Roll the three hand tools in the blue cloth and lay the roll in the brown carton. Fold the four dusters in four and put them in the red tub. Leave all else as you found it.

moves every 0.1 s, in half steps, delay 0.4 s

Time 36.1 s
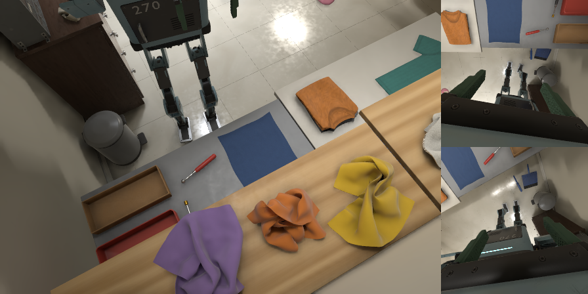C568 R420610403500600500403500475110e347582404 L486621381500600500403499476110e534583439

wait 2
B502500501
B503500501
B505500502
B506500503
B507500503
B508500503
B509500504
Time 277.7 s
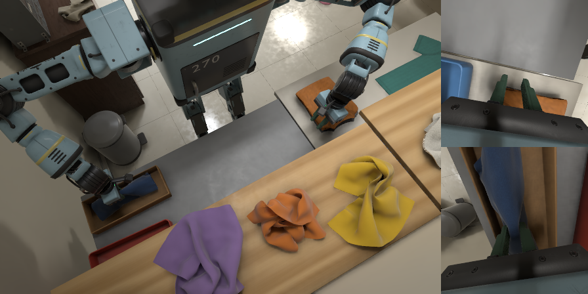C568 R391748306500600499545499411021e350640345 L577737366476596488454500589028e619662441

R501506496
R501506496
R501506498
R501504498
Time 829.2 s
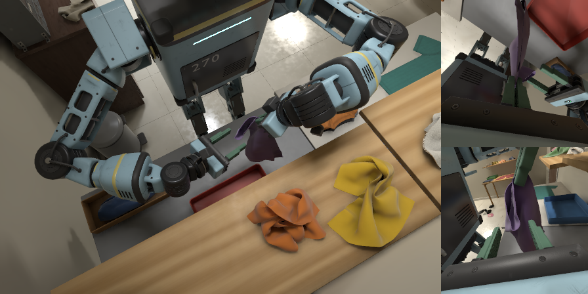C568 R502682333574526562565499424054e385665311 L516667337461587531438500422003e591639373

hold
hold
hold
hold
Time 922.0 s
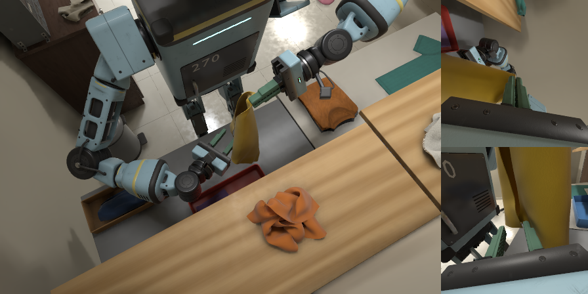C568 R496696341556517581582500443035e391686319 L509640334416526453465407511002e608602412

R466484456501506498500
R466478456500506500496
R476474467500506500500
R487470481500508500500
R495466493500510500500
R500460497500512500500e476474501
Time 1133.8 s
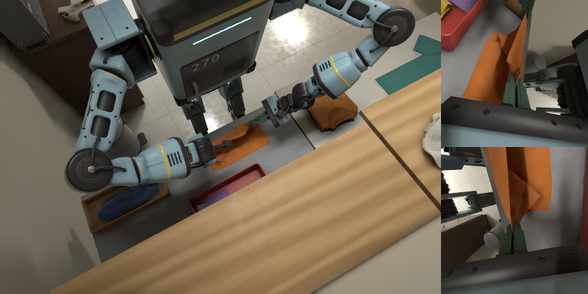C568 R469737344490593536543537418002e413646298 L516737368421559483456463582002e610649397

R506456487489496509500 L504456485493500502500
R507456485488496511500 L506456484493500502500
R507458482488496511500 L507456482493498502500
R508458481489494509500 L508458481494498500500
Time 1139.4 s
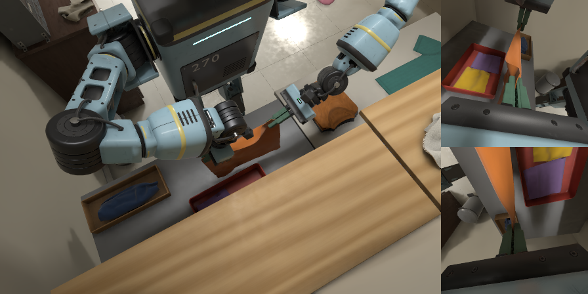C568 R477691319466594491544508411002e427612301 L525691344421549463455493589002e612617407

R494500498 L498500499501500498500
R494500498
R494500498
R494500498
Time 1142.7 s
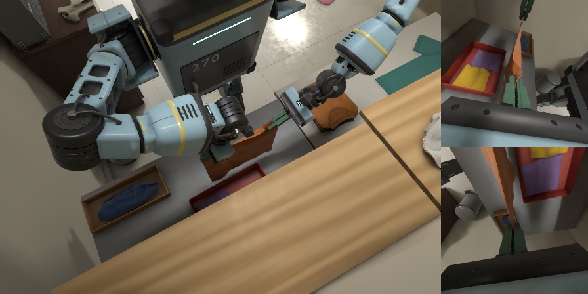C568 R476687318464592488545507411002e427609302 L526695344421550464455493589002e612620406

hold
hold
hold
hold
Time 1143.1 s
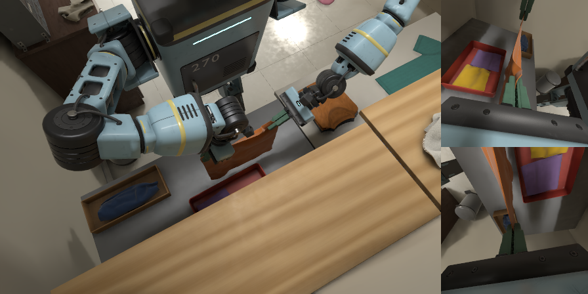C568 R476687318464592488545507411002e427609302 L526695344421550464455493589002e612619406

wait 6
R500502500 L500502500
R499512502504500501500 L499512502503500500500
R497522503507500504500 L499522504506500502500
R495526506507500504500 L498526506507500504500
R495522509506500502500 L497524510507500504500
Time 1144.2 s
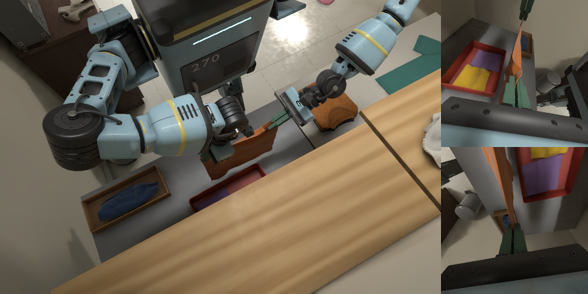C568 R476687318464592488545507411002e427609302 L526695344421550464455493589002e612619406

R493518515505500504500 L493518518506500502500
R489516519505500504500 L490516521506500502500
R489514522506500502500 L489514522506502502500
R488514524506500502500 L489514522506502502500
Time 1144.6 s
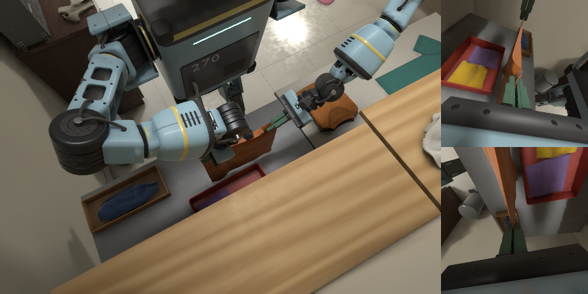C568 R476692319462592493545512411002e428612301 L525699345420550466455488588002e612622404

R488516521506500502500 L489514522506500502500
R489516519506500502500e504506498 L489516522
R490516521505500504500 L490516521503500503500
R490518521503500503500 L492518519506500502500
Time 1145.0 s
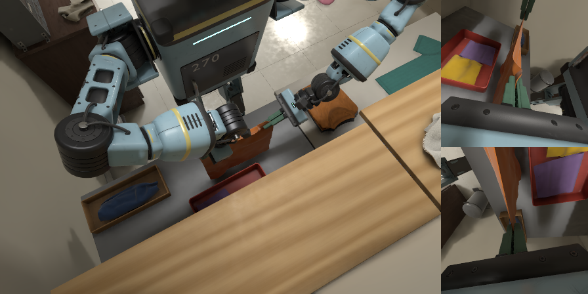C568 R474695324460591497545516412002e429615300 L523703350419549469456483588002e613626404

R490520518504500501500 L492518519506500502500
R489520517504500501500 L490520518
R490518518505500504500 L490518518503500503500
R491518516505500504500 L492518519506500502500
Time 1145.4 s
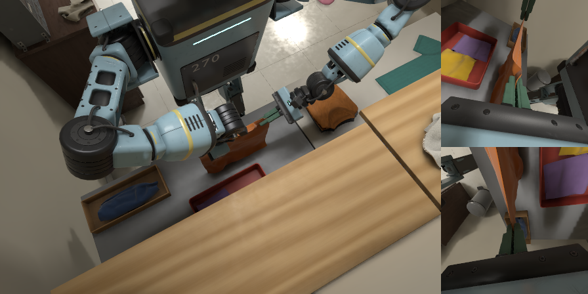C568 R471699328458591500544521413002e430617300 L521707354418549470456479587002e614630405

R491520516504500501500 L493520518
R491520516503500500500 L491520516504500501500
R491520516503500503500 L491520516
R491520516503500503500 L491520516502500501500
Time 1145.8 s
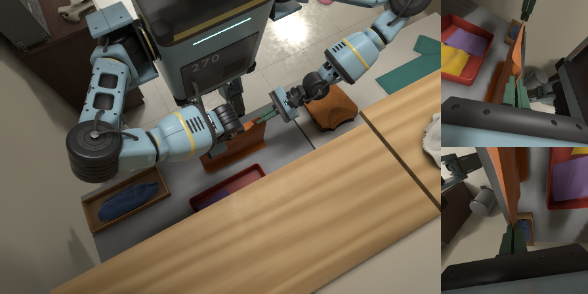C568 R469703332456590503544524413002e431620299 L518711358417548471456476586002e615635406

R493520515 L493522518503500503500
R493522515503500500500 L494522516
R493522515504500501500 L493520515503500500500
R491520516503500503500e510510501 L493520515504500501500
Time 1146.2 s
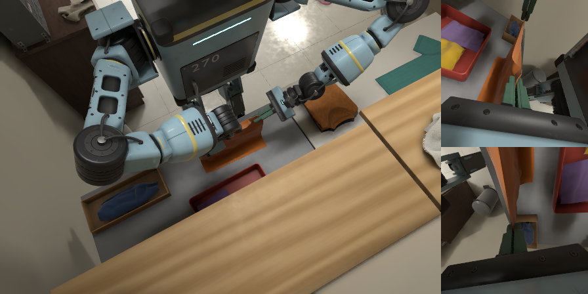C568 R467708336455589505544527414002e432623298 L516715362417548473456473586002e615640406

R491522516503500503500e513510500 L493522515
R494520513 L493522515502500501500
R496514507 L497514510
hold
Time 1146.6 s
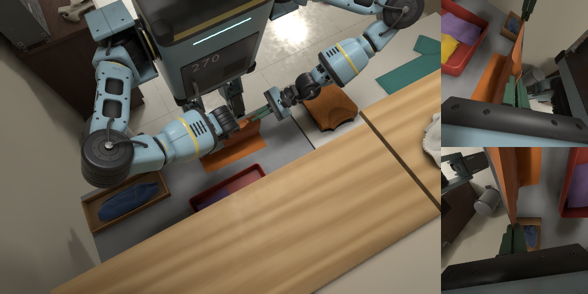C568 R466713339455589507543529415002e433627298 L515720365416548474456471585002e616646407

hold
hold
hold
hold
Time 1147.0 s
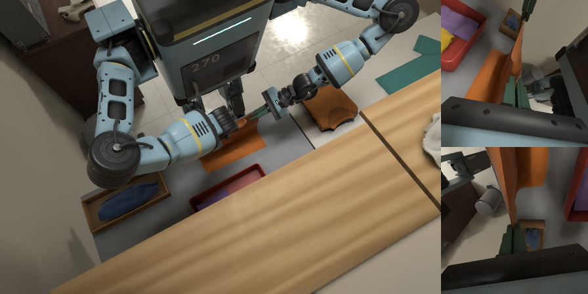C568 R465716342454588508543530415002e436629298 L514723368416548474457470585002e615651409

hold
hold
hold
hold
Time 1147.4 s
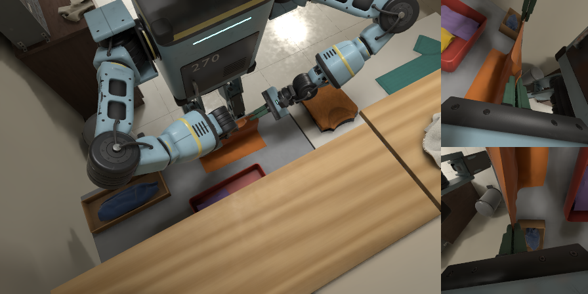C568 R465716342454588508543530415002e436629298 L514723368416548474457470585002e615651409

hold
R499500502502500501500 L499502502502502501500
R495508509 L498508509
R493518518502500501500 L496516515503500500500
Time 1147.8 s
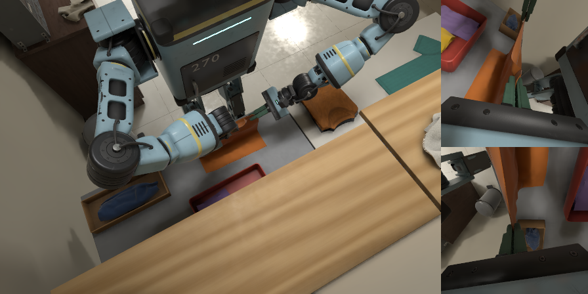C568 R465716342454588508543530415002e436629298 L514723368416548474457470585002e615651409

R492522522504500501500 L496520517504498501500
R492520522 L496520517
R492520519502500501500 L494520516502500501500
R493522520502500501500 L494520516
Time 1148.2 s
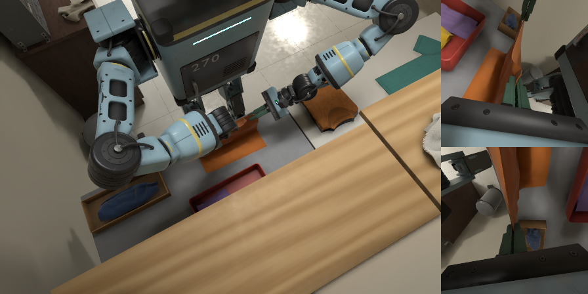C568 R464717343453588509543531415002e436630298 L513725369416547475457469585002e615651408

R493524520503500503500 L497520516503500503500
R492524522503500503500 L497522516504500501500
R492526522 L494524516
R490526521503500500500 L494524516502500501500
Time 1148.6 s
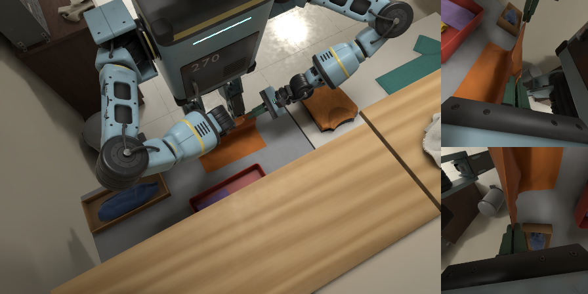C568 R463721347453588510543533416002e438634297 L512729372415547475457467584002e615656410

R492524519504500501500 L497522513503500503500
R496522515 L498520509504500501500
R499518504503500503500 L500514503504502498500
R502512494 L503510497504502498500
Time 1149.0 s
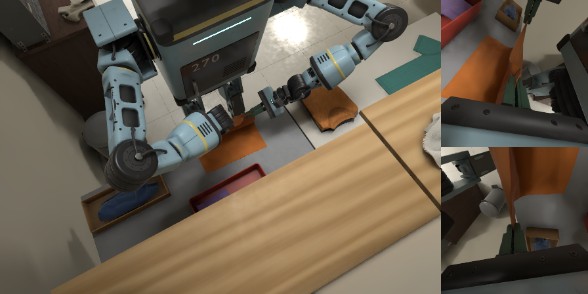C568 R461728353451587512542535416002e441640298 L511734376415547476457465583002e615661412

R509510484503500500500 L507506485505502497500
R513508475503500500500 L511506478505502497500
R516508469503500503500 L513506475505502497500
R517510467 L515506473505502497500
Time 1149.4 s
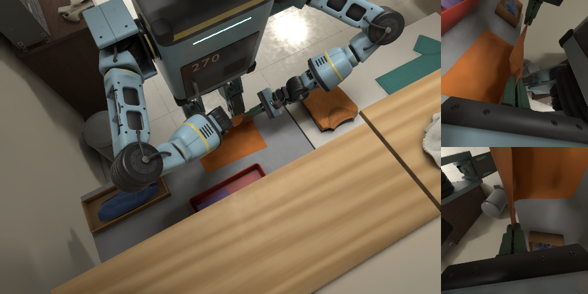C568 R460732355450586514542538417002e442644298 L511738377415547478458462583002e614664412

R516510472502500501500e503498500 L512506476505504497500
R513512475e503498500 L511508478504504495500
R512516476 L511512481502502494500
R511518481 L510514482502502494500
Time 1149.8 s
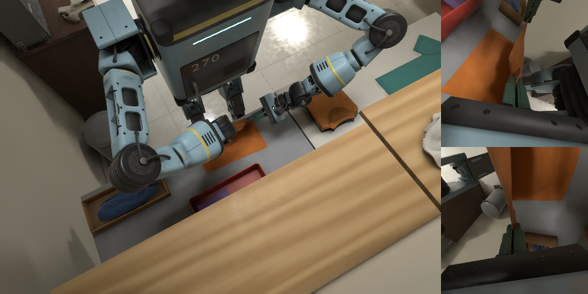C568 R462734350450585516541540418002e441645298 L513739373415550481458460582002e612660405

R511520481e494522500 L509516484504502495500
R510522479e486534501 L510518482502502494500
R508524481 L507520485502502494500
R507524485 L507518488504504495500
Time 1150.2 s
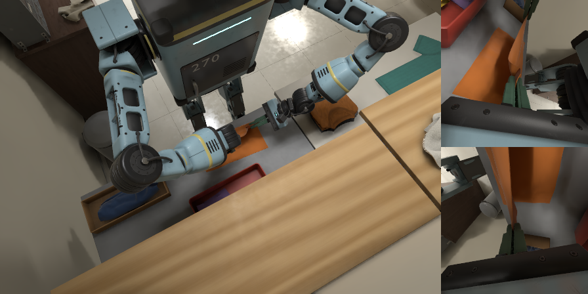C568 R466737343449585517541541418002e442646298 L516742368417553484459459581002e609655397

R505514491 L506512492
R503504497
hold
hold
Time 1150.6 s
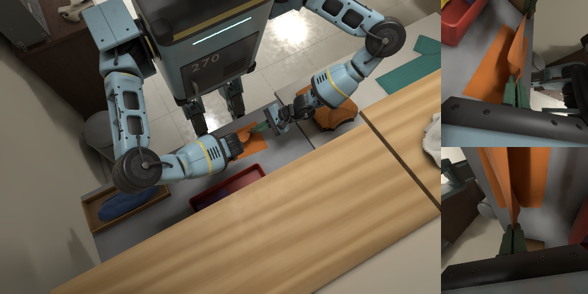C568 R468742339450585517541541418002e440651298 L517746364419557487458459581002e606654392

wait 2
R504512493497500497500 L505508491501502496500
R506522487494500495500 L511516481502502494500
R505528488495500493500 L510520479504502493500e484498479
R505528491494502492500 L508522481504504493500e486504483
